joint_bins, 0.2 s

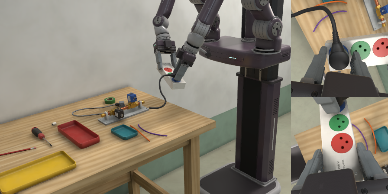R joints -5 24 8 118 -109 -30 41, 459 -53 276, 25 49 -84, 96 -22 16, 64. L joints -7 32 0 115 -123 -25 105, 493 59 268, 26 -39 -88, -54 -82 21, 46. Torso joints 799. Base. Camera 1377 1135 699, -51 -78 -35, -82 57 -7

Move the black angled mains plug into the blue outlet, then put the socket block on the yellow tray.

128 128 128 128 128 128 128 145 128 128 128 128 128 128 128 142 128 128 128 128
